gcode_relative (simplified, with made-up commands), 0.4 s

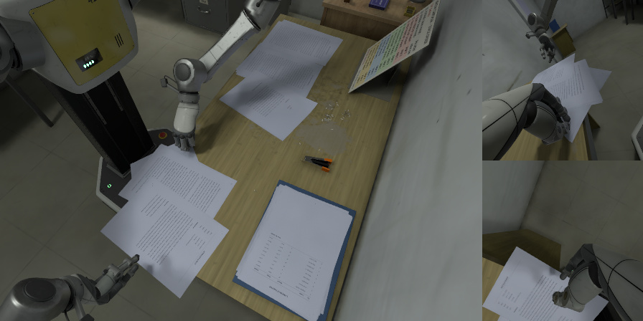R 530 -363 46, 4 91 -42, -6 -41 -91, 15, tips 15 29 134, 16 73 136, 7 47 80, -11 44 71. L 374 5 15, 3 -4 -100, -45 89 -5, 0, tips 18 -46 132, 25 -59 134, 7 -59 134, -11 -43 67. Base. Camera 828 -323 761, -30 43 -85, 82 57 0

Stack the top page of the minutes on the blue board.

T1 G91 G1 X-1.3 Y-21.2 Z-25.6 A14.8 B-1.6 C6.4 S14.7
T2 G91 G1 X0.0 Y0.0 Z0.0 A0.0 B0.0 C0.0 S4.4
T2 M100 (thumb) 0.4 4.0 1.3
T2 M100 (index) 1.0 -1.8 0.5
T2 M100 (middle) -1.0 -1.3 0.8
T2 M100 (ring) 0.0 -0.3 1.5
